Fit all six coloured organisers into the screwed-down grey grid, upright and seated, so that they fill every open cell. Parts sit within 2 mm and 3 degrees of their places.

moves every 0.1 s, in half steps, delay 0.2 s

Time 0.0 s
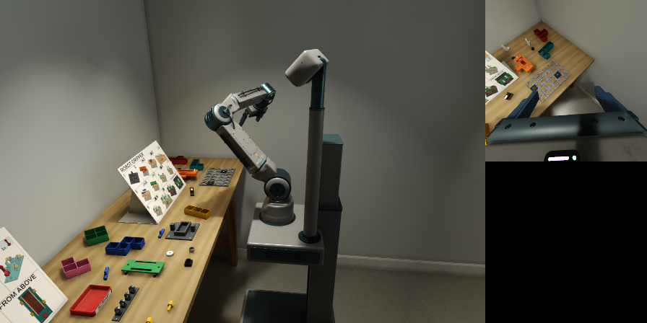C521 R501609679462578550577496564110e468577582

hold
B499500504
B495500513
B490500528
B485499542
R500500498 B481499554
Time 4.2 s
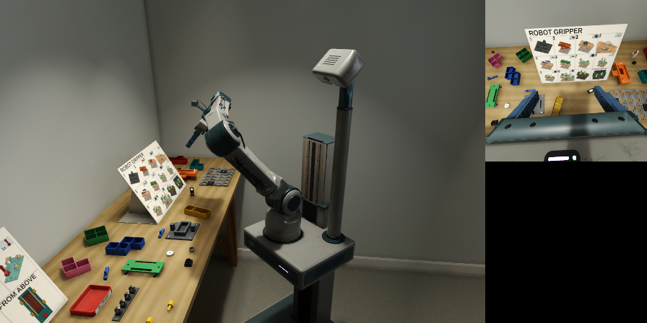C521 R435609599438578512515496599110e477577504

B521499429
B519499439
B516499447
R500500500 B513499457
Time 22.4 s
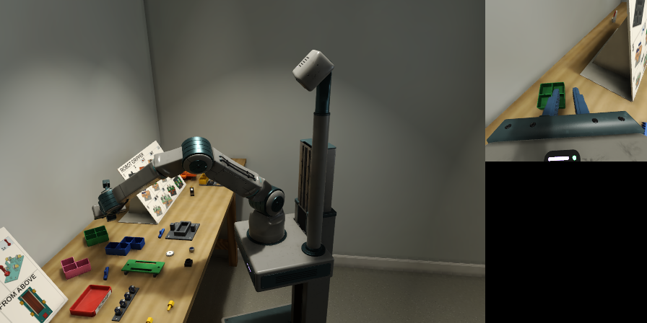C521 R353666534458562567585500553026e457586490

R471528475e474536493
R485514487500500500500
R494506496
hold
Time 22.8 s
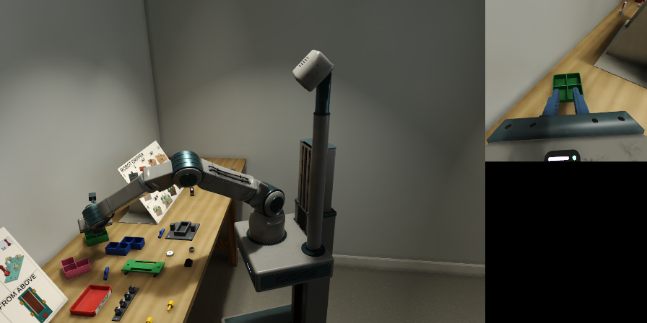C521 R344674526459561568586500552026e447597489

Re500496506
hold
hold
hold
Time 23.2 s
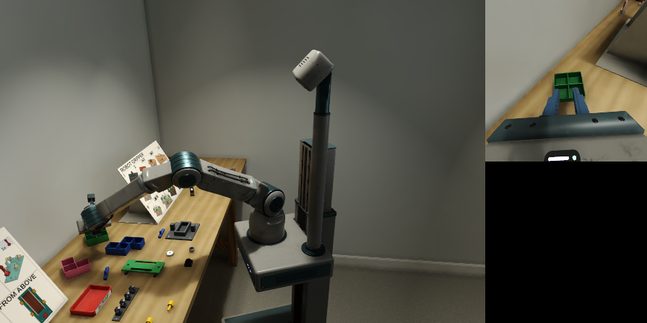C521 R344674526459562567585499552026e446598490

R493518516
R488536535
R484546541
R486542533500500502500
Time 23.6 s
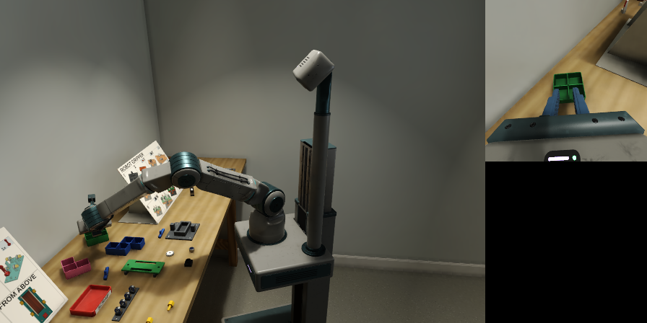C521 R343677528459562567585500552026e445599490

R491538520
R496534510
R500522502
R500512500
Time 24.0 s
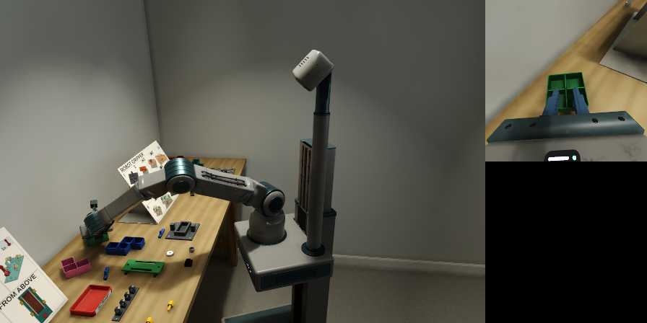C521 R340686534459561568586500552026e441604492

hold
R500502500
R500500500500500500474
hold
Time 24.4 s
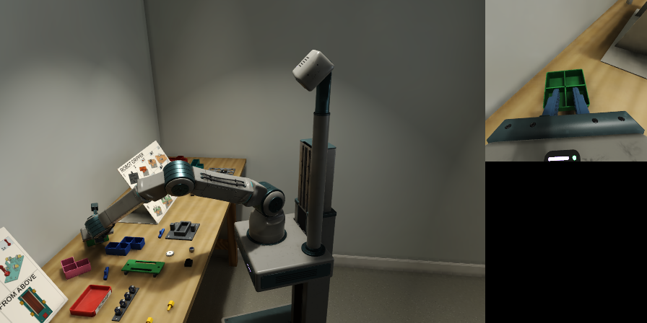C521 R340688534459561568586500552026e440606492

hold
hold
R500498500
R500490500
R500478500
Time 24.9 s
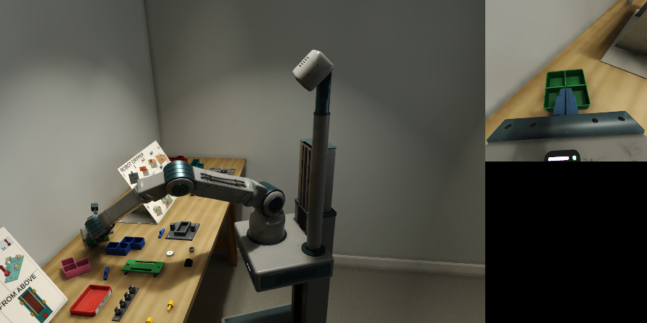C521 R340688534459561568586500552001e440607492

R500464500
R502456500
R502456500
R500462502
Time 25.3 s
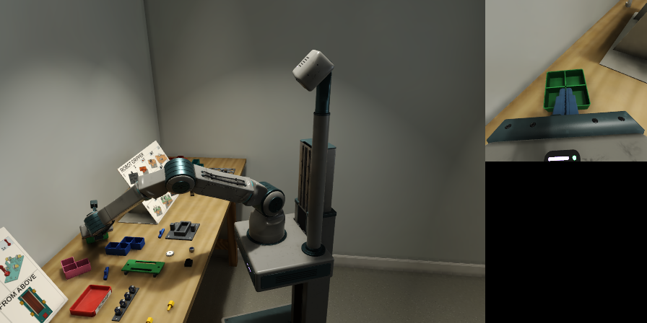C521 R340684534459561568586500552001e441604493

R498478500
R500492500
hold
hold
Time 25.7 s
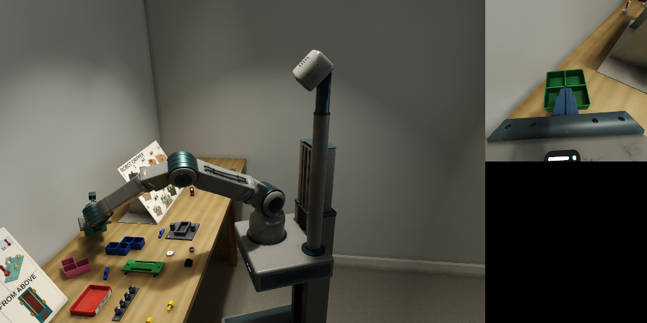C521 R340676534459561567585500552001e443600494

R500500502
hold
R500500502
R500500502
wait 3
